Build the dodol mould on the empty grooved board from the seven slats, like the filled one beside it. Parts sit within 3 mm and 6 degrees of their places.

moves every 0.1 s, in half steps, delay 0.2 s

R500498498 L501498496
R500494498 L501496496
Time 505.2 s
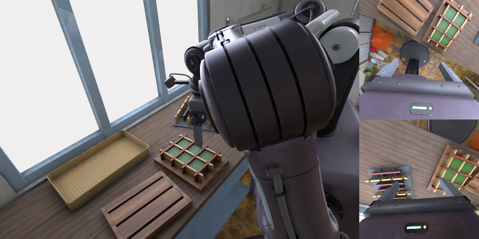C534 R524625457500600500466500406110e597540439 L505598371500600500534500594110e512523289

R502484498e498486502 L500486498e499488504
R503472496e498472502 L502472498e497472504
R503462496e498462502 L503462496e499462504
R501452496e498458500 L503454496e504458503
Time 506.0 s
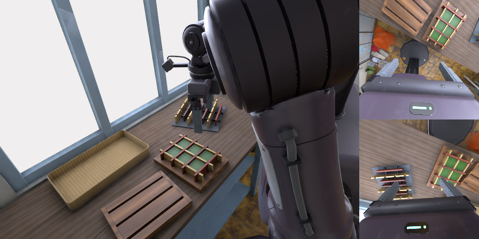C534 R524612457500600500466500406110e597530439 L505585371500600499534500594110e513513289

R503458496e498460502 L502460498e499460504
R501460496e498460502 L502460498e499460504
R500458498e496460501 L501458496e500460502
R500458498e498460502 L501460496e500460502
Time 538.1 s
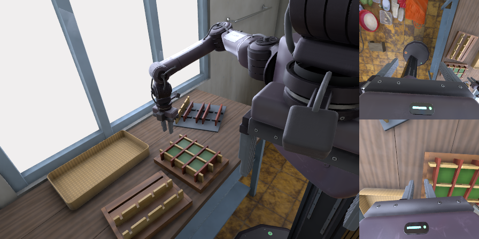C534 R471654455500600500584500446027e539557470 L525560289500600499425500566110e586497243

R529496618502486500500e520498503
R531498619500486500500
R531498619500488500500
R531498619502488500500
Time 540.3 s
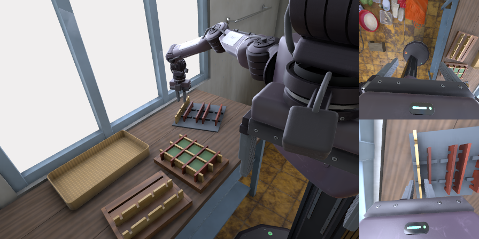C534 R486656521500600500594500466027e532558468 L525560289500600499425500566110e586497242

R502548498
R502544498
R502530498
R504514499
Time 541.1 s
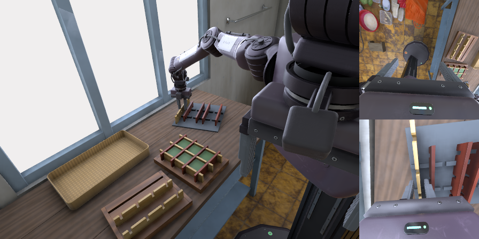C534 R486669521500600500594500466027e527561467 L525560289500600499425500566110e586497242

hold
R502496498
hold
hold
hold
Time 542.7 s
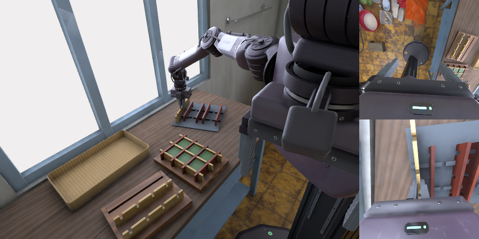C534 R486667521500600500594500466007e528560467 L525560289500600499425501566110e586497242

R485428435498504500500e552488515
R474454402498508500500e547498512
R464476387498510500500
R461492380498512502500
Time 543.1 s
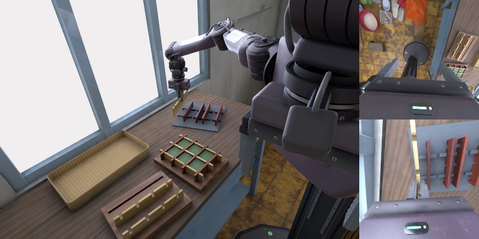C534 R484651514500600500594500465007e539556470 L525560289500600499425501566110e586497242

R463500380498512502500
R463498380498514502500
R463498380498514500500
R465498381498514500500
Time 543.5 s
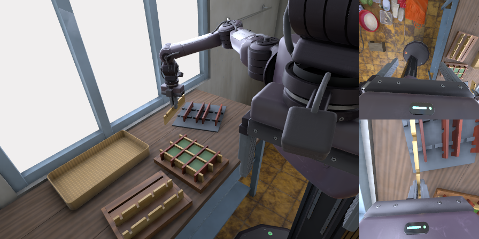C534 R476649488499600500590500457007e544556471 L525560289500600499425501566110e585497243

R465498383498514502500
R463498382498512502500
R463498382498512500500
R465498383498514500500
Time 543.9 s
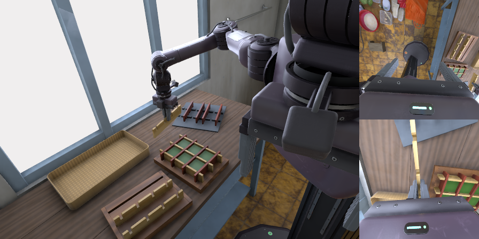C534 R467649462499600499585500447007e538557470 L525560289500600499425501566110e586497243

R465498383498514502500
R465498383500514502500e426500469
R465496383500514502500e420496460
R463496382498514502500e419500454
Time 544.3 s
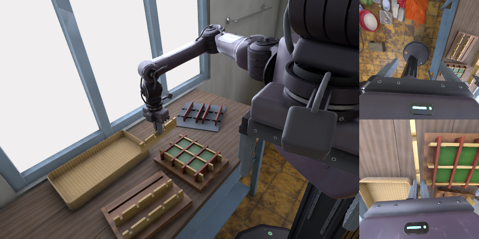C534 R459649436499600498579500439007e524558466 L525560289500600499425501566110e586497243

R463498382498514500500e418502444
R463498384500514502500
R465500383500512502500
R467502385498512502500
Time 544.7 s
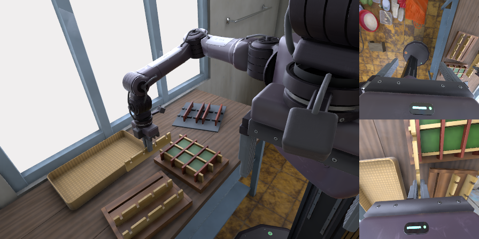C534 R449649406498600498571500430007e502558451 L525560289500600499425500566110e586497242

R471506398498512502500
R476512415500510502500
R485516443
R493516470
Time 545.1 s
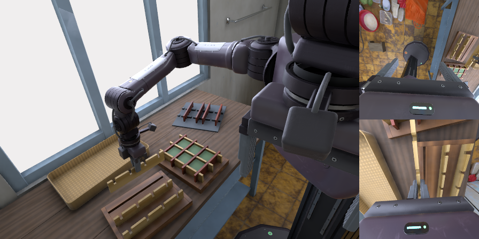C534 R442650385497600497565500424007e492560439 L525560289500600499425500566110e586497242

R498510489498500500500
hold
hold
hold
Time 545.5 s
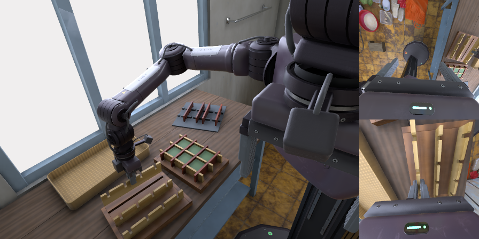C534 R440653376497600497563500423007e487562432 L525560289500600500425500566110e586497242

R500512500494500497500
R500526502487500492500
R499532504485500491500
R499532504489500494500
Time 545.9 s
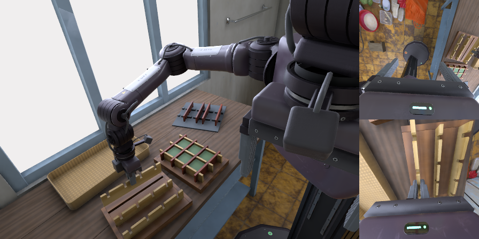C534 R439655376498600495563498423007e487563432 L525560289500600499425500566110e586497242

R500526502494500497500e495504491
R502518500e495502491
R502508500500500500500
R501506504
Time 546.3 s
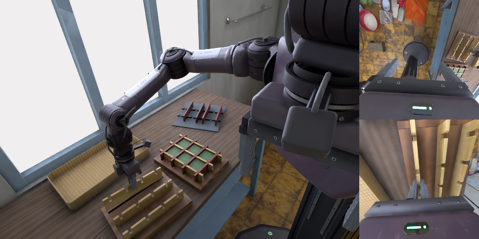C534 R439662377503599487563488423007e488566432 L525560289500600499425501566110e586497242

R501506506
R501506506
R506506503507500507500
R510506500514500511500
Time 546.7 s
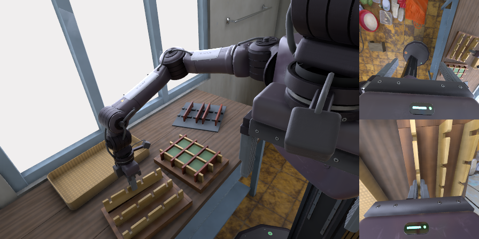C534 R439664377504599487563488423007e487566431 L525560289500600500425500566110e586497242

R509514497517500505500
R503514494516500499500
R501508496
hold
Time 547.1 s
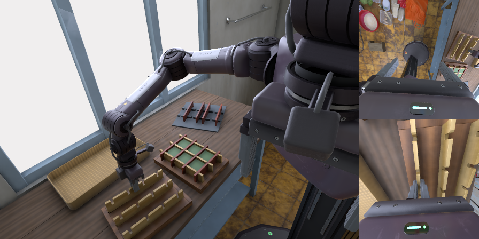C534 R440666378499600495563497422007e487567430 L525560289500600499425500566110e586497242

R504500501500500500500
hold
R502500500500500500520
hold
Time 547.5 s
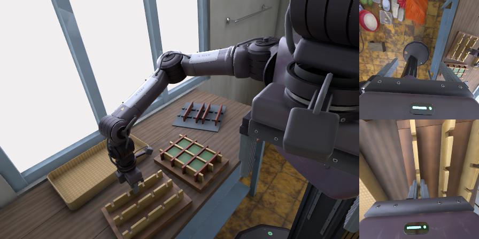C534 R439667377500600500563500422007e485567426 L525560289500600499425500566110e586497242

R502498500
hold
hold
hold
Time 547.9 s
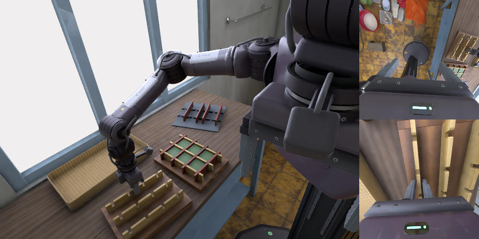C534 R440667377501600500563500422027e485567426 L525560289500600500425500566110e586497242

hold
hold
hold
hold
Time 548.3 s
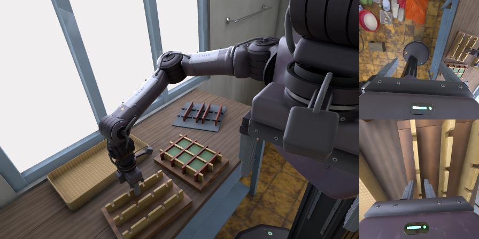C534 R440667377501600500563500422027e485567426 L525560289500600499425500566110e586497242

R502478500
R505456505
R518442527
R533444556500498500500
R547462585500492500500
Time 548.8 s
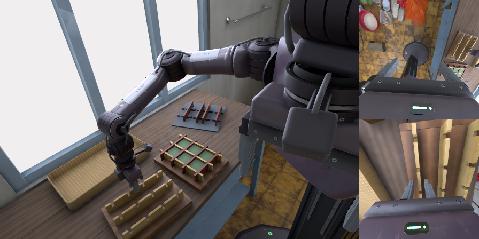C534 R440662377500600500563500422027e486565428 L525560289500600500425500566110e586497242

R556484603500488500500
R561496610500488500500
R561498610500488498500
R561498610500488498500
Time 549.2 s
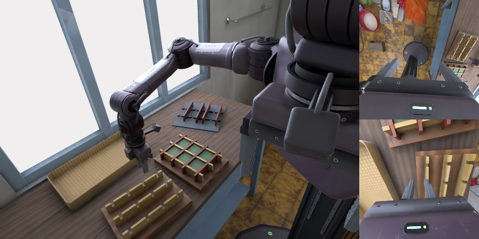C534 R449654395500600500567500426027e497561446 L525560289500600500425500566110e586497242

R561500608500486500500
R561500608502486500500
R561498608502488500500
R561498608500488500500
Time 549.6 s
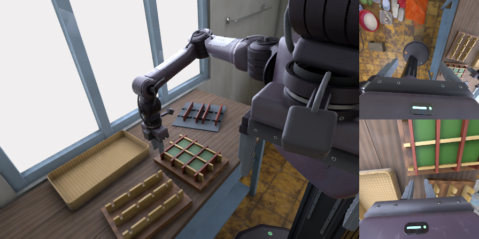C534 R462654420500600500574499433027e516559462 L525560289500600499425500566110e586497242

R561498608500488500500
R559498609500488500500e588494517 Le498498502
R559498609500486500500e583498512
R559498607500486500500e574494506
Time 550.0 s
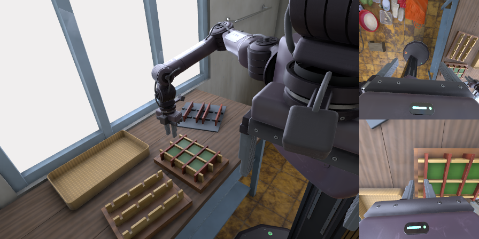C534 R475654444500600500580500440027e538556470 L525560289500600499425500566110e586497242

R563498608502488500500e567490501
R561498608502488500500
R561498608500486500500
R559498609500486500500
